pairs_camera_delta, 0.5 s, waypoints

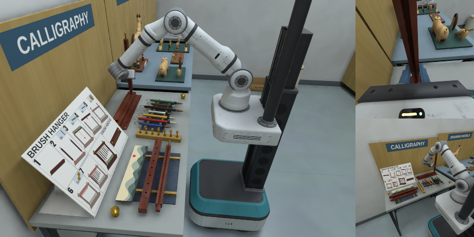R -289 -251 1325, 5 -6 100, 100 5 -5, 21. Base. Camera 687, 2 -83 -56

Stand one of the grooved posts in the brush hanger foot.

position x=-2 y=+17 z=+11 rotation rx=+0.0 ry=+0.3 rz=+0.2 grip=-21 | base forward=+1 left=+0 turn_left=+0.0
